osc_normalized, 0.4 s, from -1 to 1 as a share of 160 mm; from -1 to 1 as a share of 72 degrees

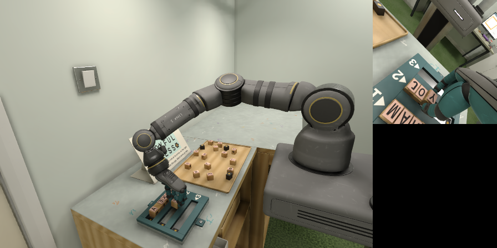R 424 199 38, 13 -2 -99, -99 4 -13, 11, tips 13 23 104, 13 54 105, 5 37 53. Base. Camera 126 595 452, 49 -81 -31, -87 -49 -7

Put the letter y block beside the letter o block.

[0.009, -0.014, -0.010, 0.001, 0.054, -0.001, 1.00, -0.006, -0.033, 0.011, -0.006, 0.026, 0.012, 0.000, 0.000, 0.000, 0.000, 0.000, 0.000]
